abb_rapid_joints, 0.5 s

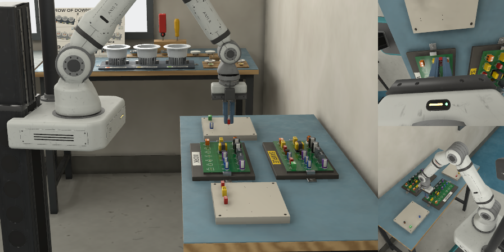R joints -12 33 115 1 32 -88, 531 101 95, 0 1 -100, 99 16 1, 8. Torso joints 546. Base. Camera 671 -1866 680, -13 95 -29, 99 13 -1
MoveAbsJ [-11.9,33.1,114.5,1.0,32.0,-88.0], vmax, fine, tool0;
g_MoveTo 7.7;
Set_torso [545.8];
Set_base [0.0,0.0,0.0];

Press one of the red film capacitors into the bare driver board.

MoveAbsJ [-3.5,34.4,118.9,0.5,26.6,-96.0], vmax, fine, tool0;
g_MoveTo 0.4;
Set_base [-0.1,0.0,0.0];
